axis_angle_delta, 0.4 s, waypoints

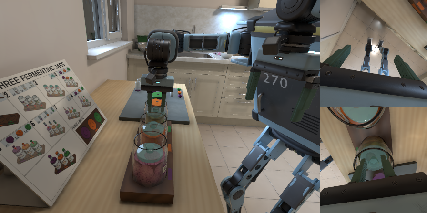R 505 -192 122, 1 0 -100, 92 -40 1, 36. L 336 107 244, 0 0 -100, 0 -100 0, 110. Base. Camera 725 355 396, -36 -84 -41, -93 37 5

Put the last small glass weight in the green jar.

right position: 0.0 0.0 1.0; rotation: -0.81 0.09 -0.58 0.1
left position: 0.0 0.0 0.0
